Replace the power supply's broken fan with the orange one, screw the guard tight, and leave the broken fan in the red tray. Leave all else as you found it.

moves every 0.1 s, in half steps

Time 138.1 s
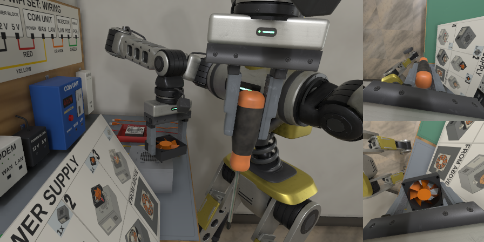C519 R496568382500600500419500442079e453506440 L521527315500600502401500516029e588484290

hold
hold
hold
B500500499
B500500492
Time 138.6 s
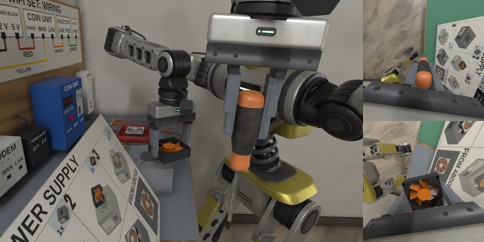C519 R497568381501600500417501444079e453506438 L521527315500600502401500516029e588484290

B500500479
L499500502 B500500464
B500500451
B500500440
R499500502 L499498502 B500500432
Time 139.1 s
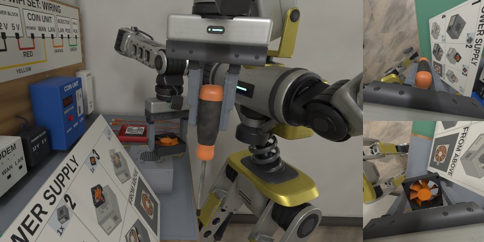C519 R495568390501600500410501456079e459506453 L508527322500600502405500530029e571484288

B500500427
L499500502 B500500426
B500500428
B500500434
B500500443
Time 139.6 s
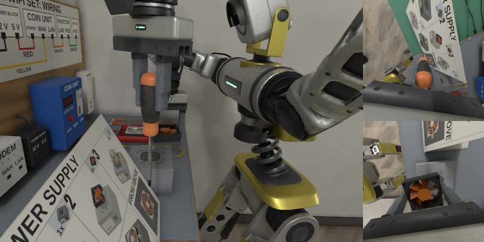C519 R493569409501600499402501481079e475506479 L488527339501600502416500554029e540484290

B500500455
L501498498 B500500469
B500500484
R500500497 L502500497
hold
